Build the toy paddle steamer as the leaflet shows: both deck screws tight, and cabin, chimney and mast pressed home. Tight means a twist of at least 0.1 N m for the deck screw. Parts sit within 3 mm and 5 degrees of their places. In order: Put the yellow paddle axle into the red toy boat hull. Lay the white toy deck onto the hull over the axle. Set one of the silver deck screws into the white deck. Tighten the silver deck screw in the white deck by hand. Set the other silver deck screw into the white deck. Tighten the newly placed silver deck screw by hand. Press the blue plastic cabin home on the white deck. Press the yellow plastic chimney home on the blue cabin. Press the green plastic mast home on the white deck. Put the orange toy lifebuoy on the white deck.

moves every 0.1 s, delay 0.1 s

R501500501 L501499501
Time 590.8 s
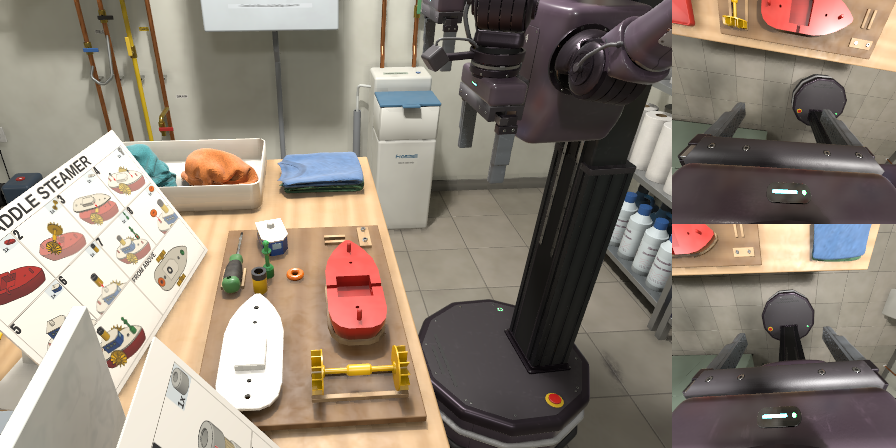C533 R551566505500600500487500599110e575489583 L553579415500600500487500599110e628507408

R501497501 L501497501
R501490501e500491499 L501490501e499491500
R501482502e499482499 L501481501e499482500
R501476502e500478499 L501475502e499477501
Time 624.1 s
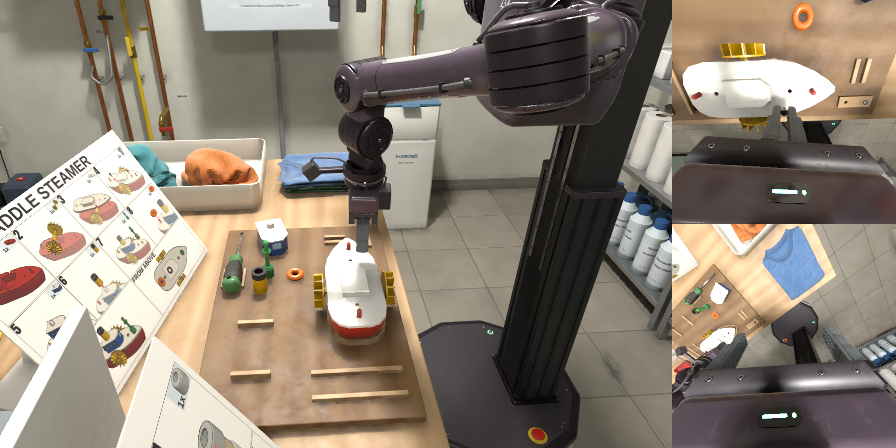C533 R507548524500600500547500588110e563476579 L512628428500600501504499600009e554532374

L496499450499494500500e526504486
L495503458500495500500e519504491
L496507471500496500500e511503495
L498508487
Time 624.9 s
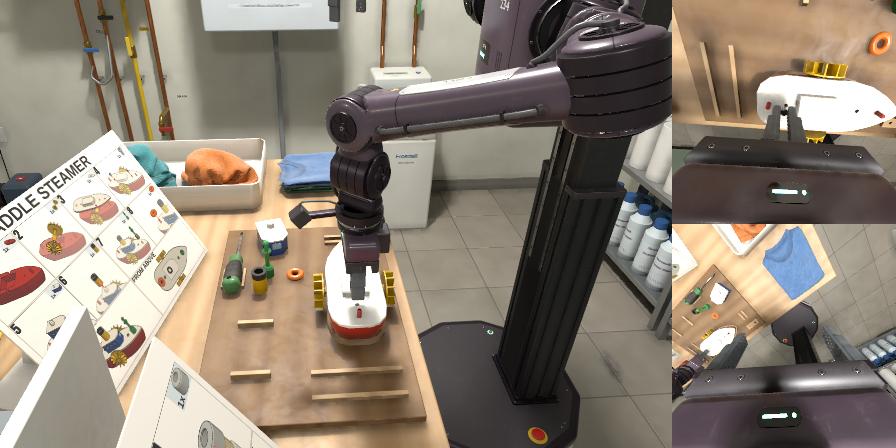C533 R507548524500600500547500588110e563476579 L509631402500600500493500600009e567535366

hold
hold
hold
L501499502
hold
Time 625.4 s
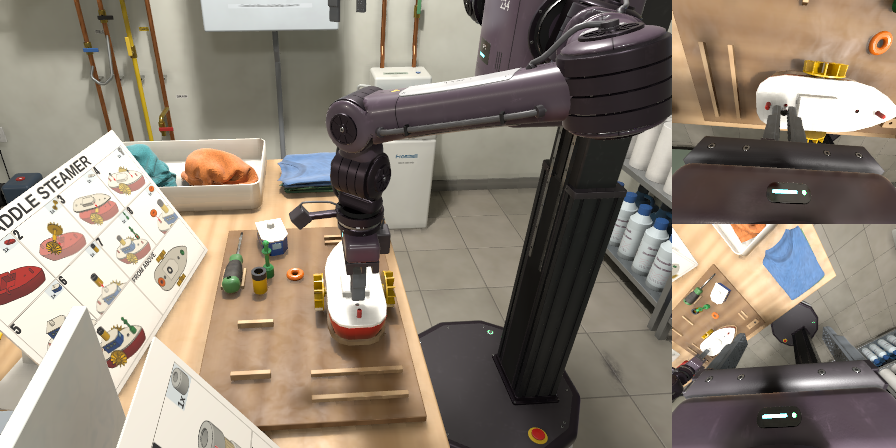C533 R507548524500600500547500588110e563476579 L509631402500600501493499600009e567535366

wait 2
L502500502
L502501503
L501504502
L501505502
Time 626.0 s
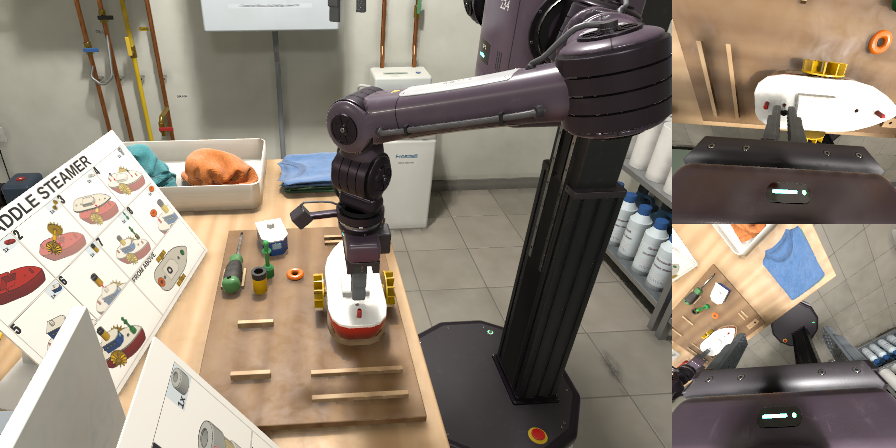C533 R507548524500600500547500588110e563476579 L509632403500600501493499600009e567535366

L501503501
L501501501
hold
hold
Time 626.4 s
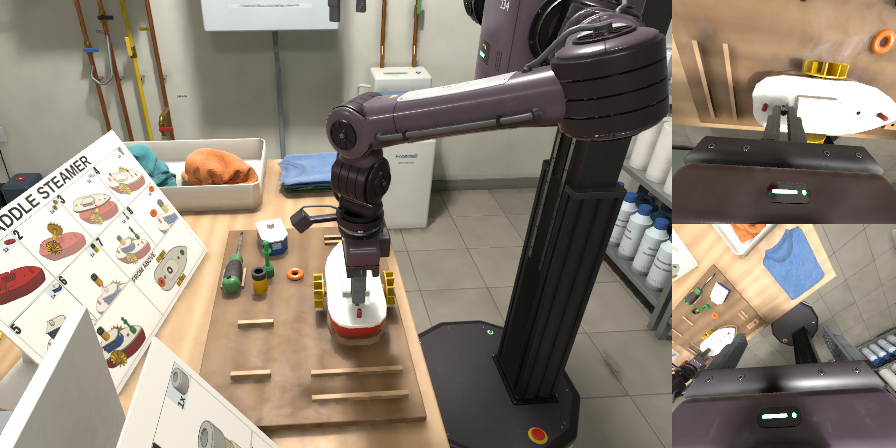C533 R507548524500600500547500588110e563476579 L509633403500600501493499600009e567535367

hold
L500500501
L500502500
L501503500
L501503501
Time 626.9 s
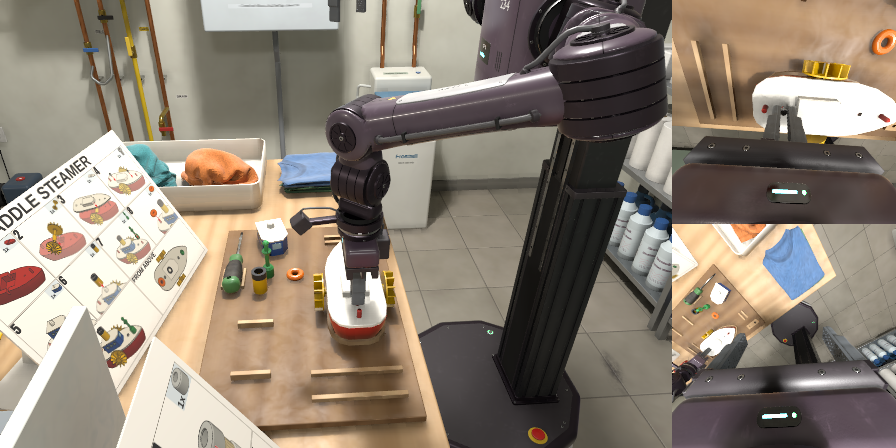C533 R507548524500600500547500588110e563476579 L509634403500600501493499600009e566536367

L501502502
L501502502
L501501501
L501501501
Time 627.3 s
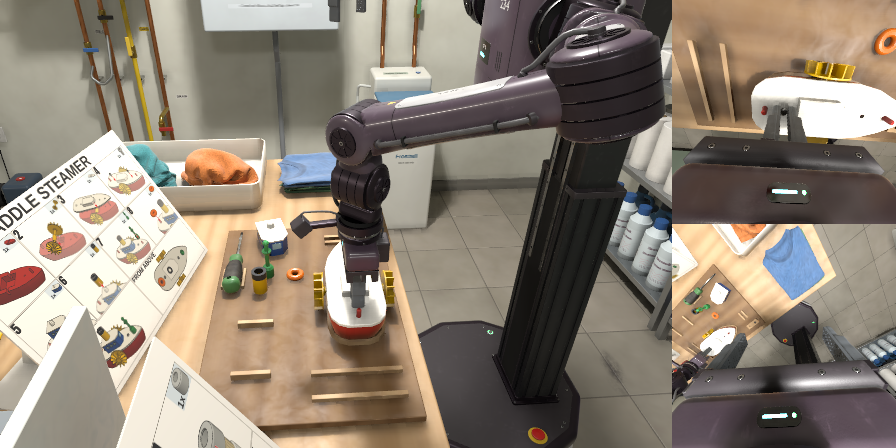C533 R507548524500600500547500588110e563476579 L509636403500600500493500600009e566536367

hold
hold
L501500501500522500500
L501500501500543500500
L501500501500551500500e497495501
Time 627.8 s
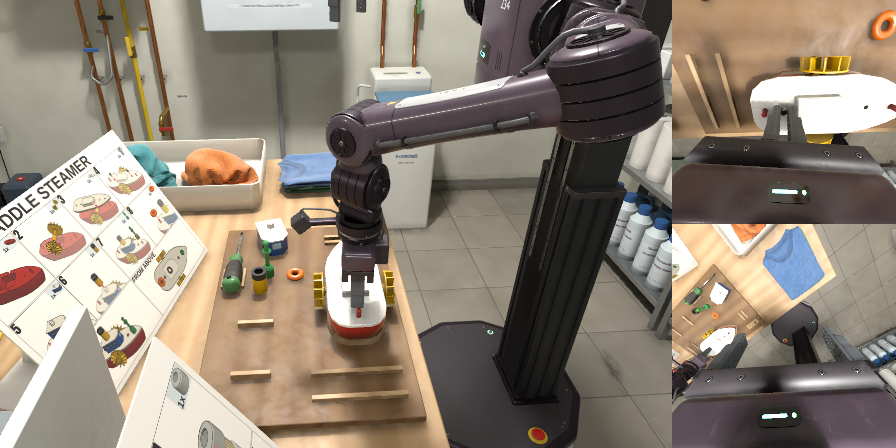C533 R507548524500600500547500588110e563476579 L509636403500600501515499599009e566536367

L501501501500552500500
L501501501500552500500
L501501501500552501500
L501501500500552501500
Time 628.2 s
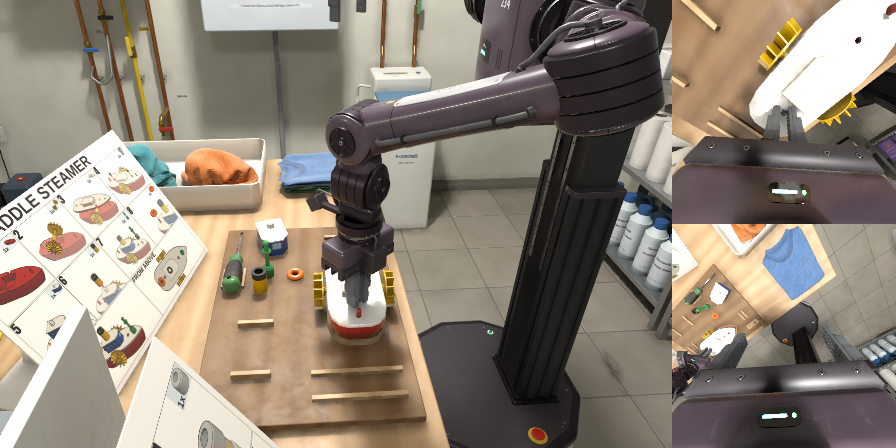C533 R507548524500600500547500588110e563476579 L509636403500600500574499567009e565535367

L501501500500552500500
L501501500500552500500
L501501500500552500500e499504500
L501501500500552500500
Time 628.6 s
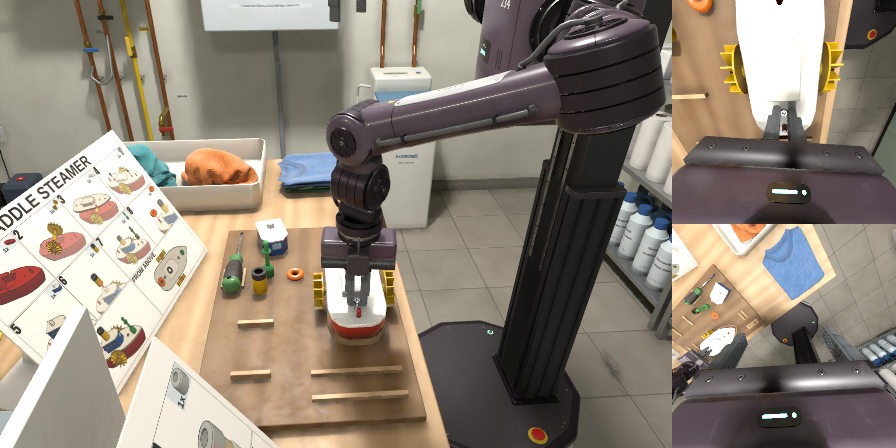C533 R507548524500600500547500588110e563476579 L509636403500600500599500484009e565534367

L501501500500552500500
L501501500500551500500
L501501500500551501500
L502501500500552501500
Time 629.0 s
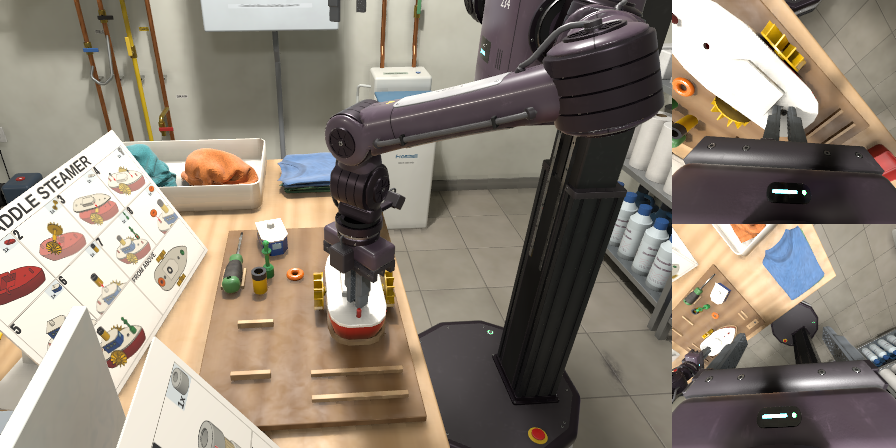C533 R507548524500600500547500588110e563476579 L509636403501600500559500419009e565535367

L502501500500552500500
L502501500500552500500
L502501500500552500500e498503501
L502501500500552500500
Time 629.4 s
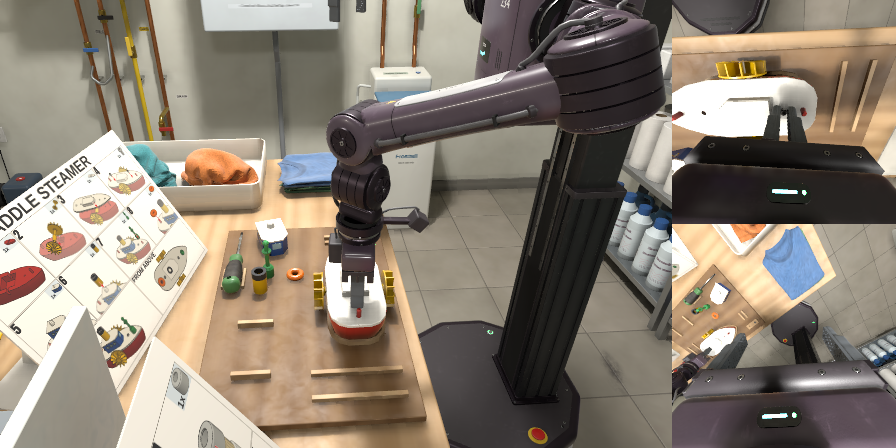C533 R507548524500600500547500588110e563476579 L509636403500600500494500400009e565534367

L502501500500552500500
L502501500500552500500
L502501500500551500500
L501501500499551500500e497504501
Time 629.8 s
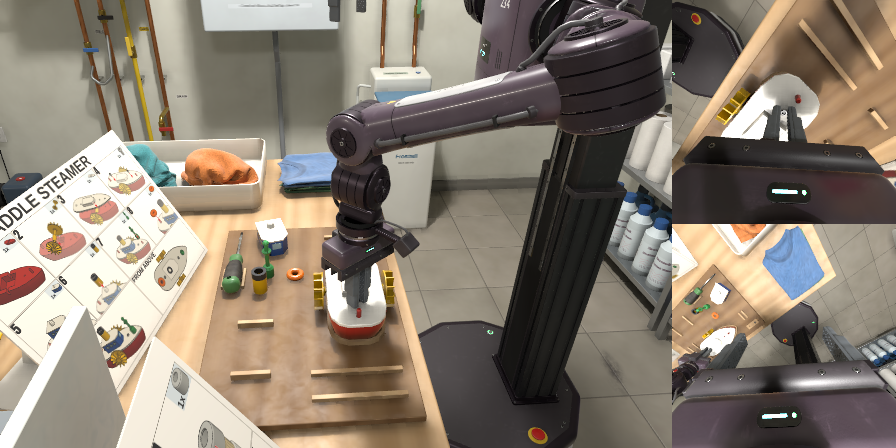C533 R507548524500600500547500588110e563476579 L509636403500600500419500442009e565534367

L501501500499552500500
L501501500500552500500
L501501500500548500500
L501501500500530500500
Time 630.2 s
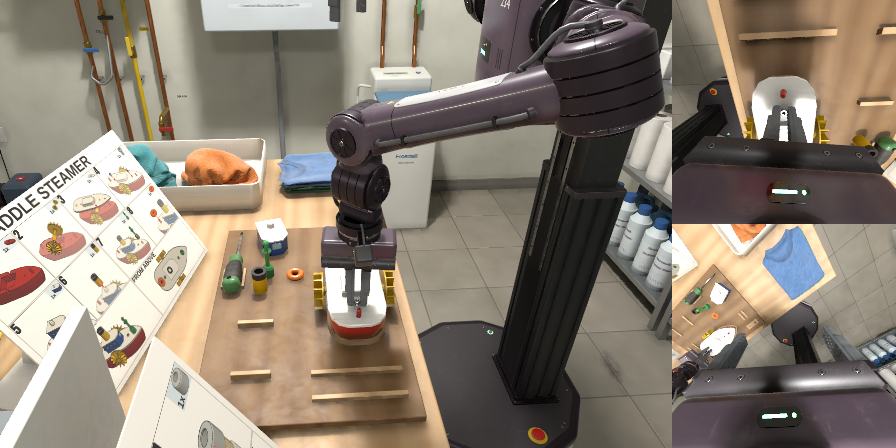C533 R507548524500600500547500588110e563476579 L509636403500600500401500515009e565535367

hold
hold
L501501500500500500500
hold
L501501500500500500514
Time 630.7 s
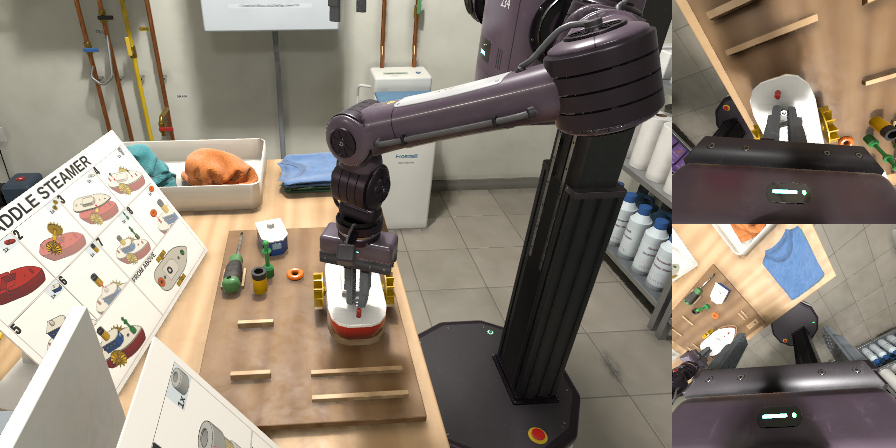C533 R507548524500600500547500588110e563476579 L509636403500600500406500533009e565534367

L501501500500499500506
hold
hold
hold
hold
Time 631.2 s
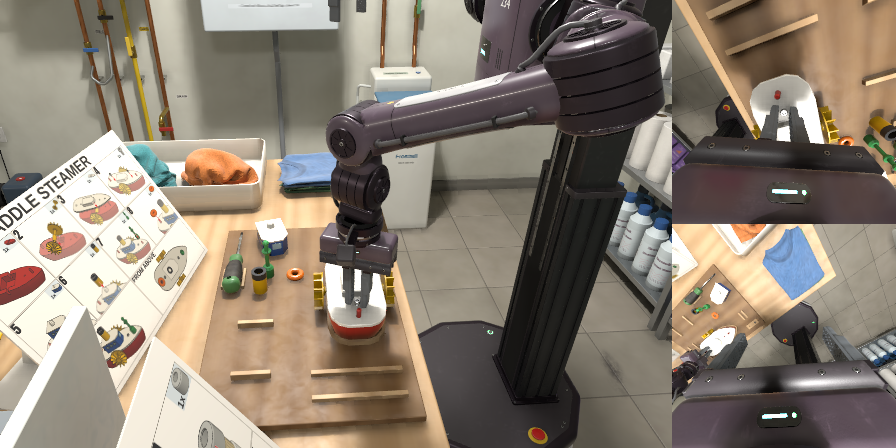C533 R507548524500600500547500588110e563476579 L509636403500600500406500533014e565535367

L502498501500496500500
L502494501500476500500
L502490501500454500500
L501492501500444500500e499500501
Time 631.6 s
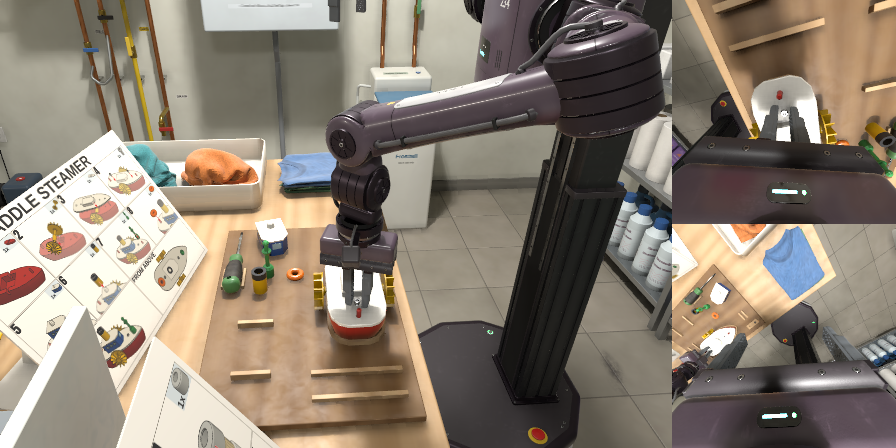C533 R507548524500600500547500588110e563476579 L509636403500600500402500517015e566535367

L501495501500443500500e499499501
L500497501499443500500
L501498501499442500500
L501499501500442500500
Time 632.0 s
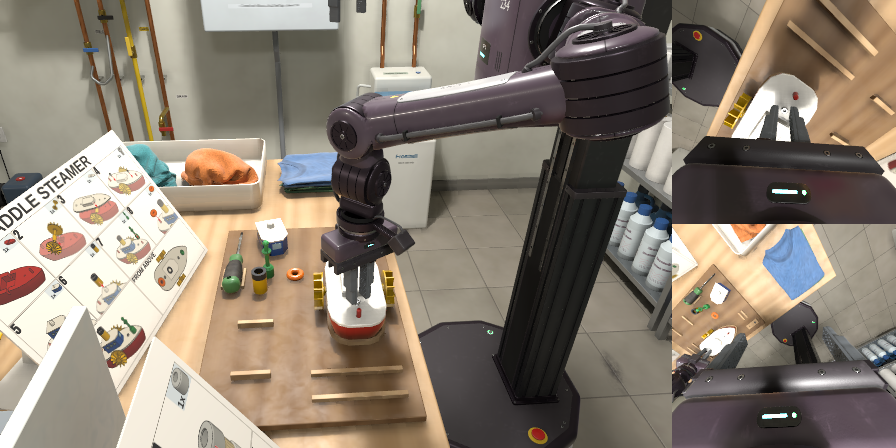C533 R507548524500600500547500588110e563476579 L510633403500600500422500437015e567535367

L501500501500443500500
L501500501500443500500e499501500
L501499501500442500500
L500499501499442500500
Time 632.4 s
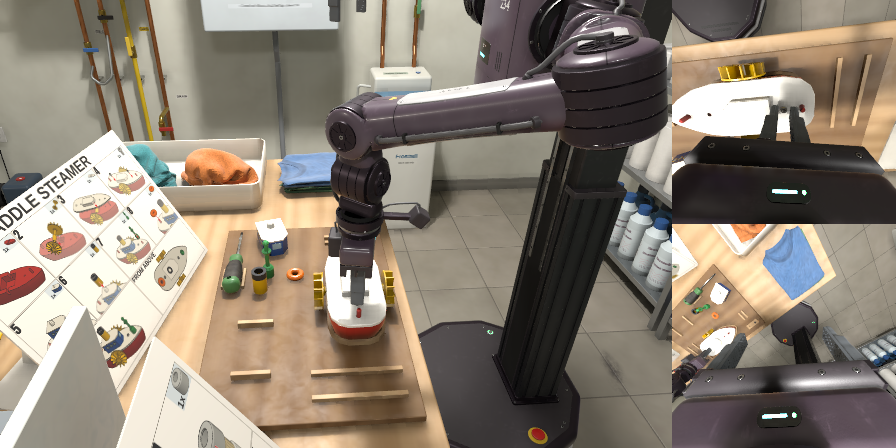C533 R507547524500600500547500588110e563476579 L510634403501600500499500400015e567537366

L501499501499442500500
L501499501500443500500
L501499501500443500500e499501501
L501500501500443500500
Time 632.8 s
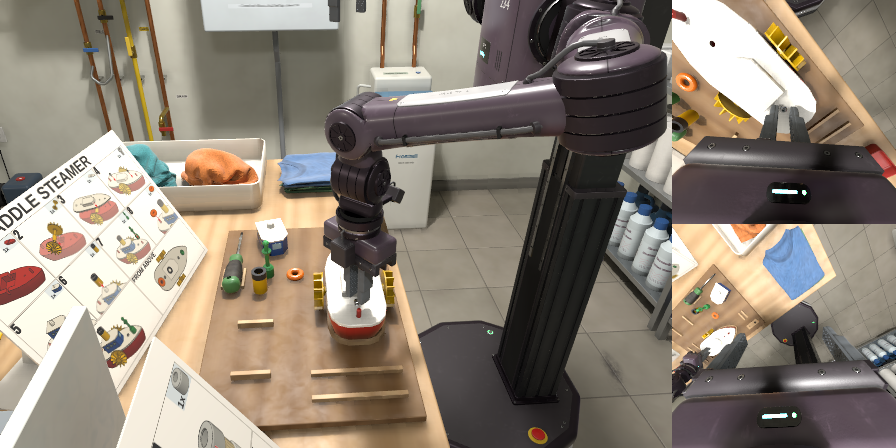C533 R507548524500600500547500588110e563476579 L510633403500600500576500435015e568539366

L500501501499443500500
L501505501499442500500
L501506501500446500500e497503501
L502504500500466500500
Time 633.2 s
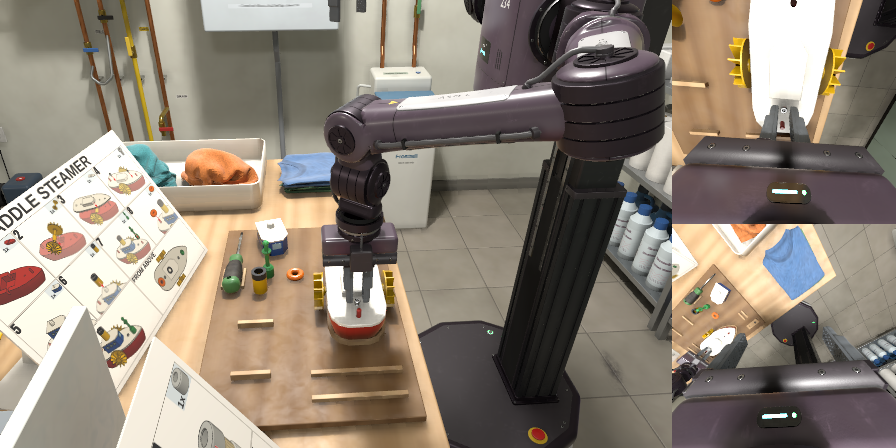C533 R507548524500600500547500588110e563476579 L509635403500600500599500517015e567541366

L501501501
hold
hold
hold
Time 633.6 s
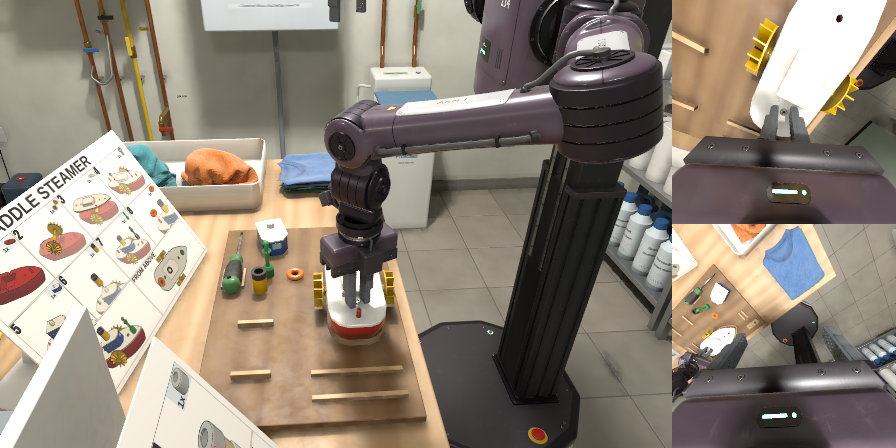C533 R507548524500600500547500588110e563475579 L509636403500600500589500545015e567541366

L501499501500500500484
hold
hold
hold
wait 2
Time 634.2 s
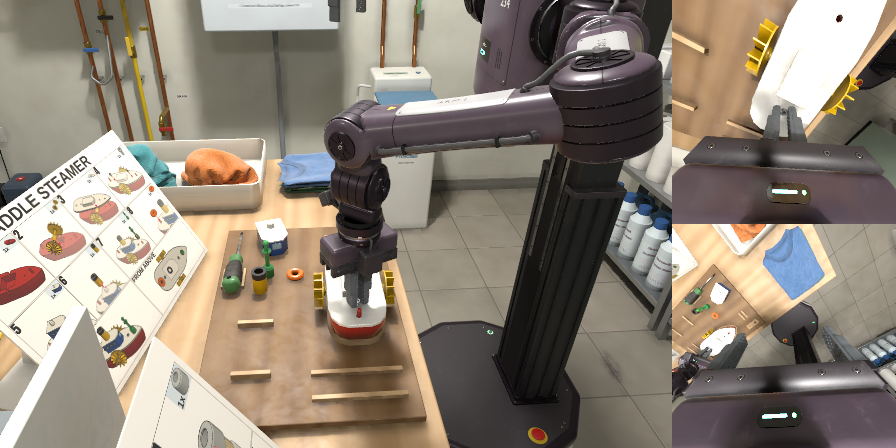C533 R507548524500600500547500588110e563475579 L509636403500600500589499545009e567541366

L501500501500512500500
L501500501500533500500
L501500501500547500500
L501500501500551500500
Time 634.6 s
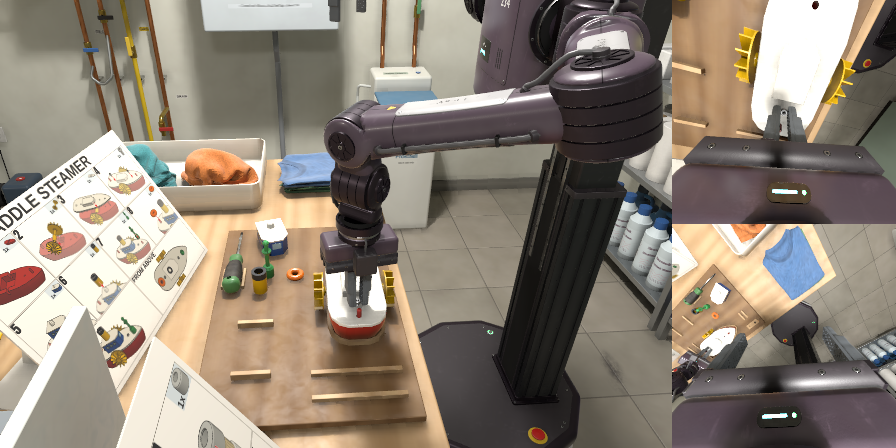C533 R507548524500600500547500588110e563475579 L509636403500600500599499514009e567541366

L501500501500552500500e497496501
L501500501500552500500
L501500501500551500500
L502500501500551500500e498496502
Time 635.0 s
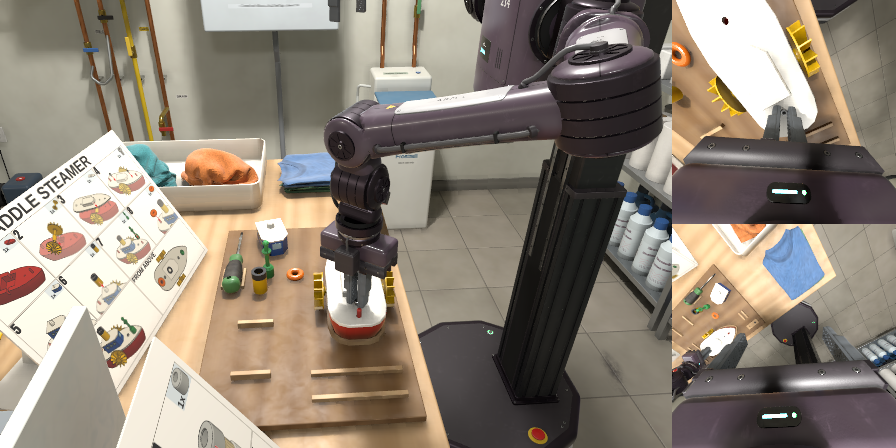C533 R507548524500600500547500588110e563475579 L509636403501600500580499440009e567540366

L502500501500552500500
L501500501500552500500
L501500501500552500500
L501500501500552500500e496495502
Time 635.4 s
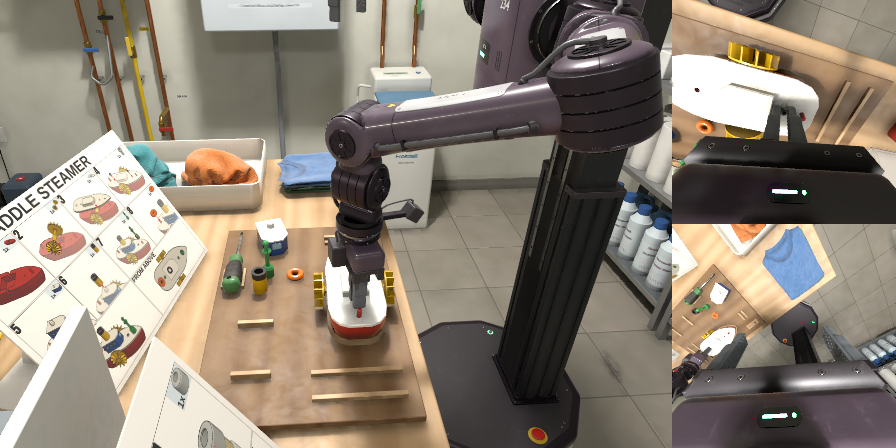C533 R507548524500600500547500588110e563476579 L509636403500600500514500401009e566538367

L501500500500552500500
L501500500500552500500
L501500500500552500500
L501500500500552500500e495495503
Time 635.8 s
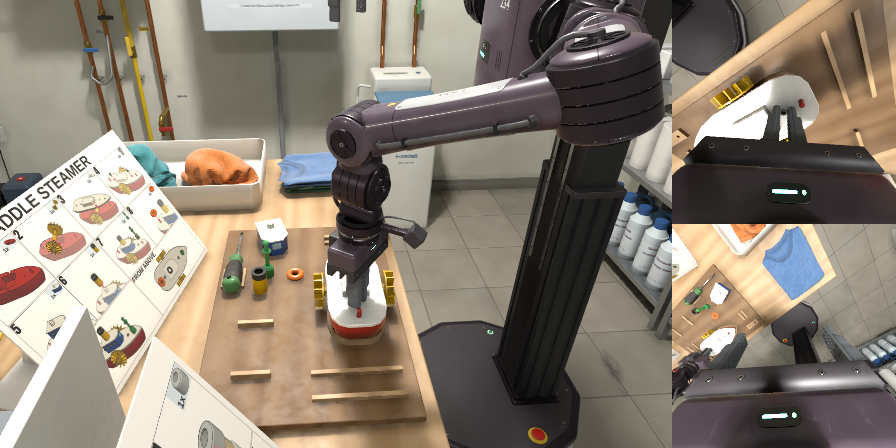C533 R507548524500600500547500588110e563476579 L509636403500600500439500420009e566537367

L501500500500552500500
L501500500500551500500
L501500500500551500500
L501500500500552500500
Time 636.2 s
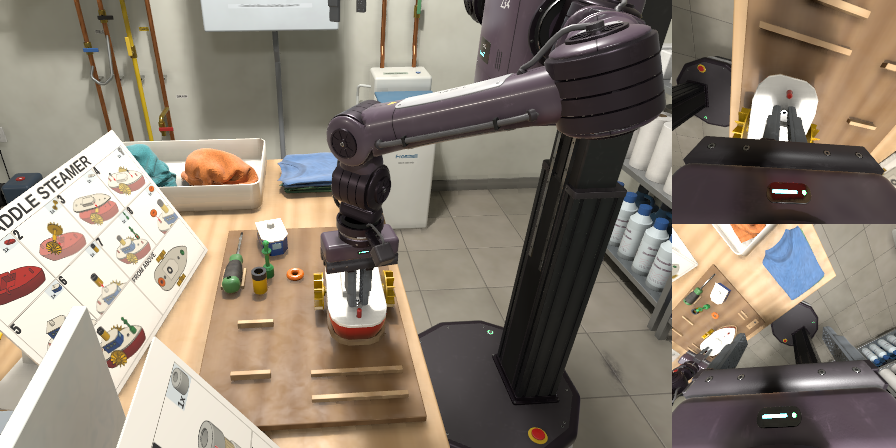C533 R507548524500600500547500588110e563476579 L509636403500600500403500477009e566535367

L501500500500540500500e495495503
L501500501500519500500
hold
hold
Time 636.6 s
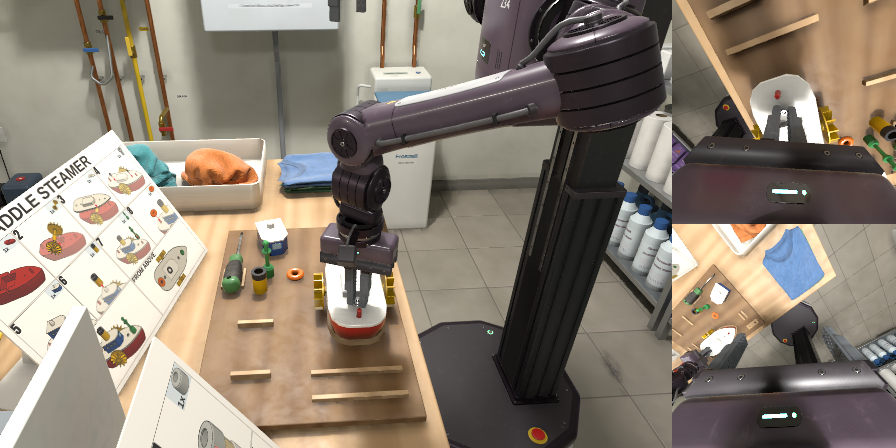C533 R507548524500600500547500588110e563476579 L509636403500600500406500533009e565533367

L500500501500500500514
L500500501500500500506
hold
hold
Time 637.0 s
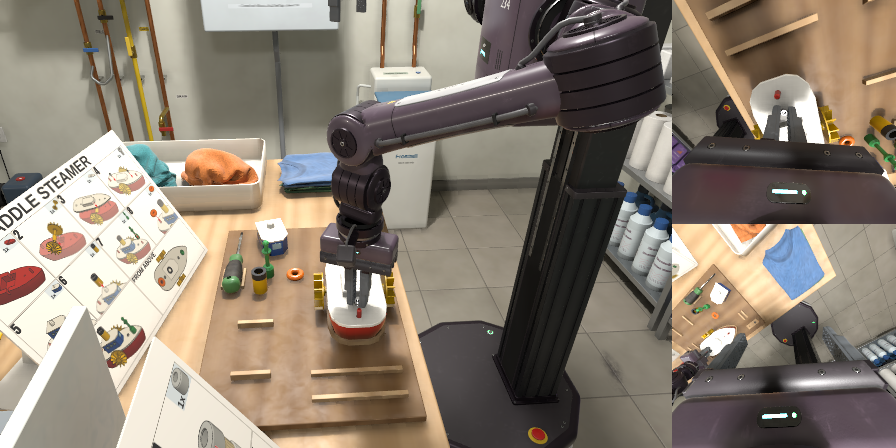C533 R507548524500600500547500588110e563476579 L509636403500600500406500533016e565533367

L501498501499495500500
L501494501499475500500
L501490501500454500500
L502491501500444500500
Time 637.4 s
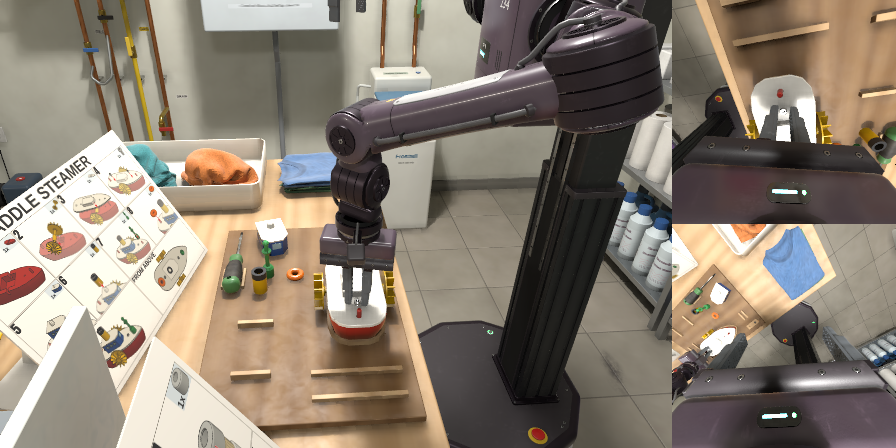C533 R507548524500600500547500588110e563476579 L509635403500600500400500508015e565534367

L502495501500443500500
L501498500500442500500e498501501
L501499500500442500500
L500499502500443500500
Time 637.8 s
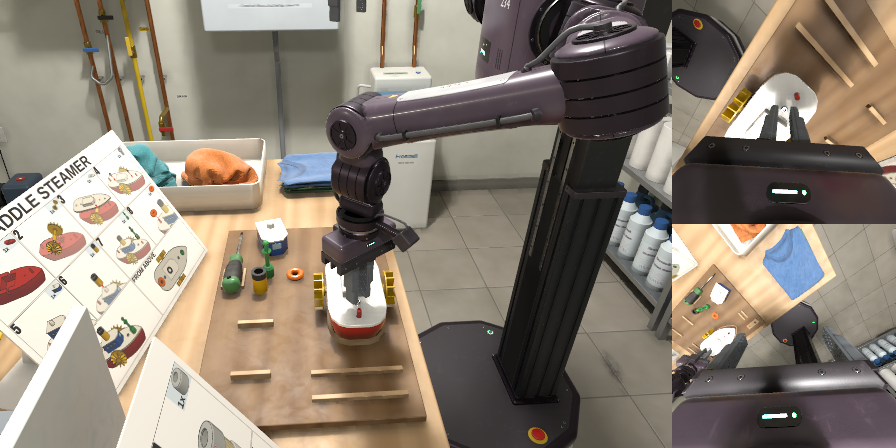C533 R507547524500600500547500588110e563476579 L510633403500600500430500428015e566535367

L501500502500443500500
L501499501499442500500
L501499500499442500500e498501501
L501499500500443500500
